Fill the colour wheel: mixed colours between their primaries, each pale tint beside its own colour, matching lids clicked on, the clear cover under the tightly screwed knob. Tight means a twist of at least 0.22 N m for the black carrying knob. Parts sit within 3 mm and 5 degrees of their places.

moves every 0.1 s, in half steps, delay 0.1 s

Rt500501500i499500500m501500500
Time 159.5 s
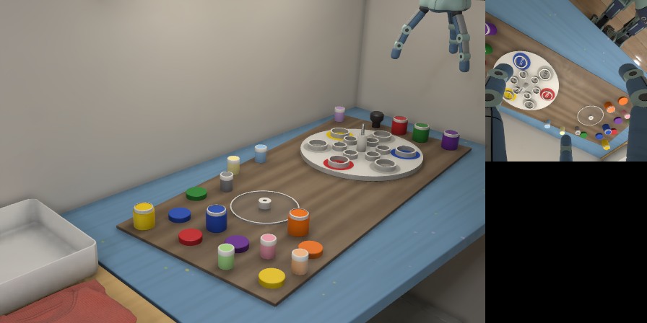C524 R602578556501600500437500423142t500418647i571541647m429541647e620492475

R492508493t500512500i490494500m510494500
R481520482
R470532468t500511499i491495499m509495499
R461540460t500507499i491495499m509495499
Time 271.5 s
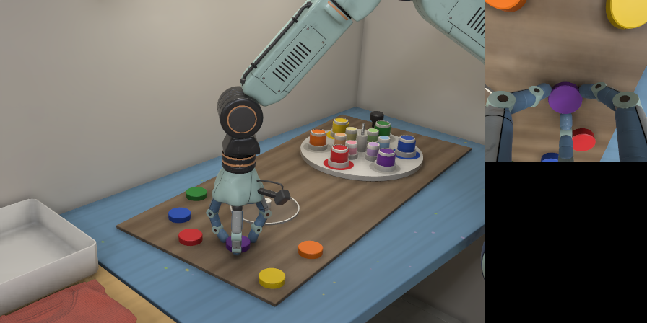C524 R502651500500600500412500453040t500470646i524513645m477513645e564529505

R498474499
R504448505
R525438524
R546442544
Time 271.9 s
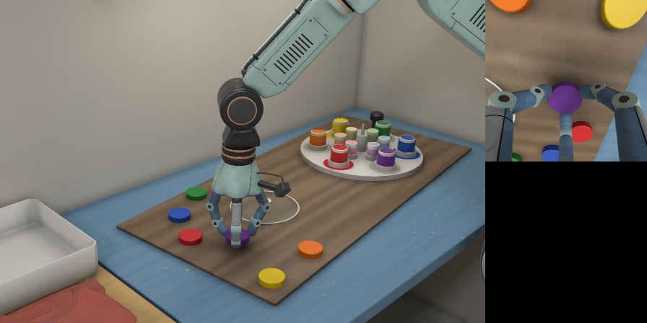C524 R502646500500600500412500453039t500471646i524514645m477513645e567526505

R563458563
R574478572
R577486574
R576484576
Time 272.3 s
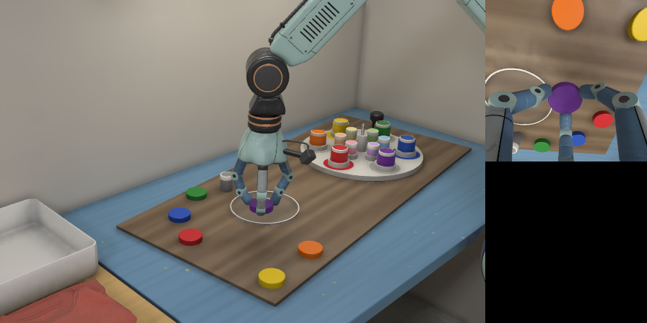C524 R515637513499600500412499453039t500471646i524514645m477513645e578515511

R576484576
R579486575
R577486574
R577486574
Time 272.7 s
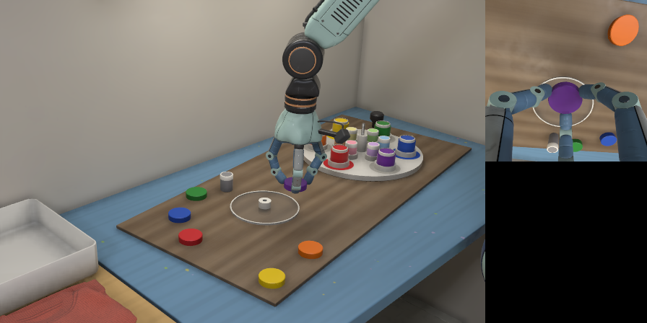C524 R533633529499600500412499453039t500471646i524514645m477513645e590507517

R578490577
R578496577
R576500576
R576502576i485490493m516492493
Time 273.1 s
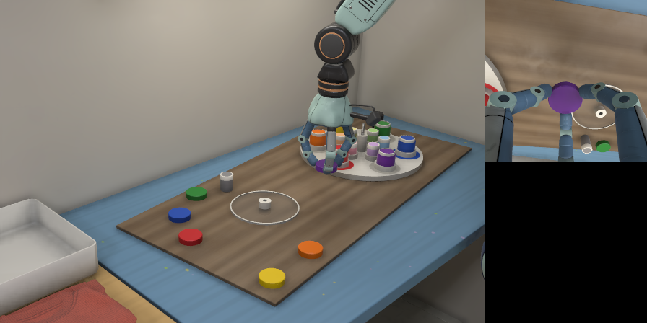C524 R550631545499600499412499453039t500471646i524514645m477513645e601502522

R578504577
R579504578
R579504578
R578504577
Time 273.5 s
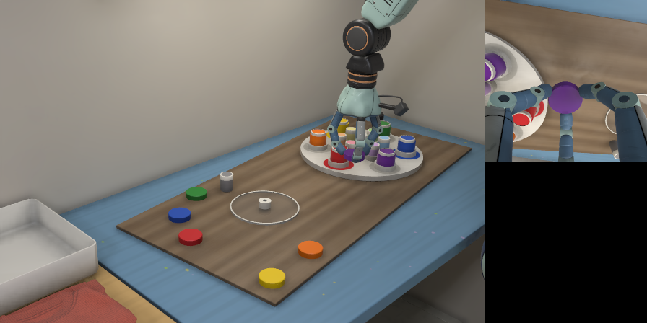C524 R567632561499600499412499452039t500471646i524513645m477513645e607501527

R574504572
R565502567
R553502552
R539502540
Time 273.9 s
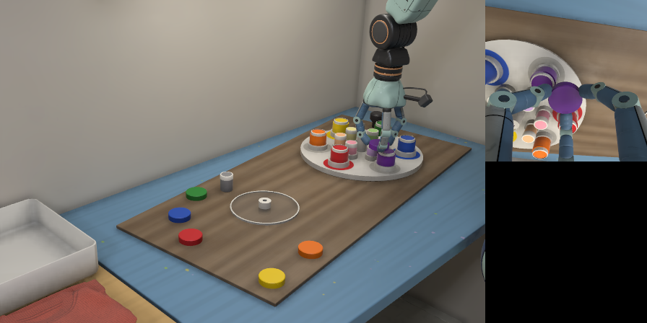C524 R583632577499600499412499453039t500471646i524513645m477513645e612501532

R522502522
hold
hold
R498500499501500498500
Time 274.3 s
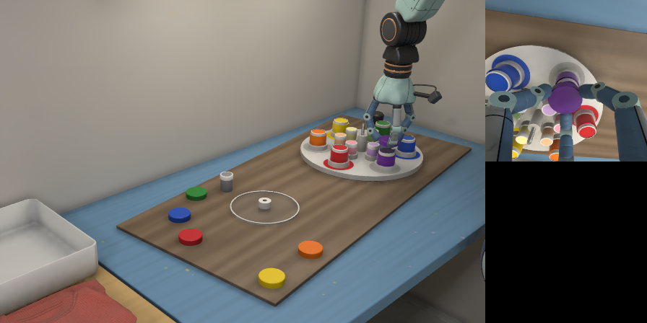C524 R589633582499600499412499453039t500471646i524513645m477513645e613502535

hold
hold
R497512498
R495524497
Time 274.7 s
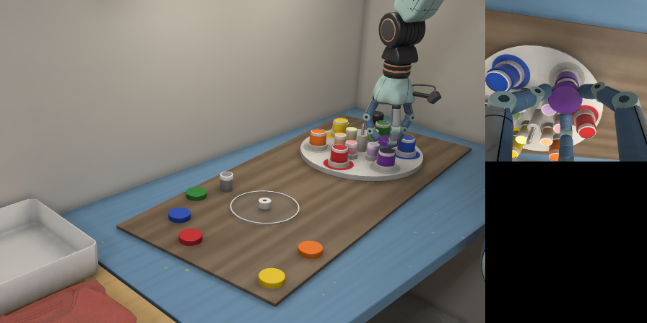C524 R589633582500600500412500453039t500471646i524513645m477513645e613502535

R497524498
R500520500
R502518501
R502516501
